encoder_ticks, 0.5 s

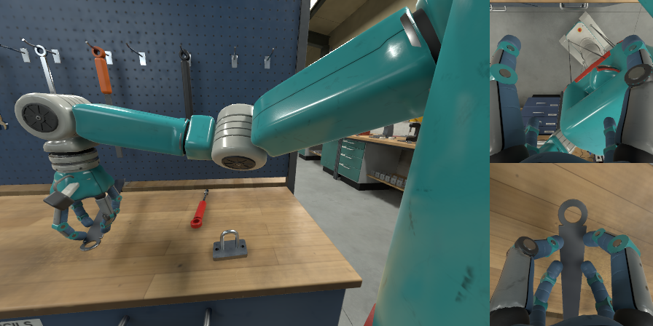R joints 64 16 -44 65 50 -99 25, 555 -96 63, 8 -3 -100, 92 39 6, 33, tips 0 -21 124, 26 0 124, 0 26 124, -24 0 123. L joints 141 24 -68 59 -45 115 -9, 289 -37 548, 0 0 -100, 0 -100 0, 126, tips 0 73 123, 73 0 123, 0 -73 123, -73 0 123. Torso joints 491. Camera 137 -71 273, 62 -74 -27, -76 -65 0
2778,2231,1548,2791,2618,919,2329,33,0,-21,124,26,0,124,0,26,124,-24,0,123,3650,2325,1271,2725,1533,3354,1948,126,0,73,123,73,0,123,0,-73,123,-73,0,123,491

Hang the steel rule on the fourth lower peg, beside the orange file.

2835,2346,1474,3014,2637,902,1956,19,0,-1,114,-2,0,110,0,-2,110,2,0,110,3650,2325,1271,2726,1533,3354,1948,126,0,73,123,73,0,123,0,-73,123,-73,0,123,491
